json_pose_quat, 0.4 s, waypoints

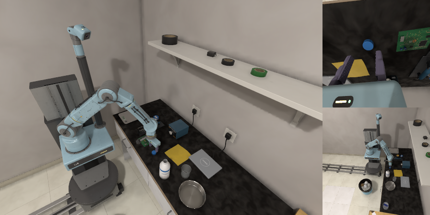R 343 425 71, -1 0 -100, -99 -15 1, 56. Camera 966 73 919, -67 46 -59, 55 83 2
{"arm": {"position": [0.343, 0.425, 0.071], "rotation": [0.003, 0.758, -0.653, -0.002], "gripper": 0.056}}

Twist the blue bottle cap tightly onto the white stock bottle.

{"arm": {"position": [0.344, 0.427, 0.060], "rotation": [0.003, 0.757, -0.654, -0.002], "gripper": 0.053}}
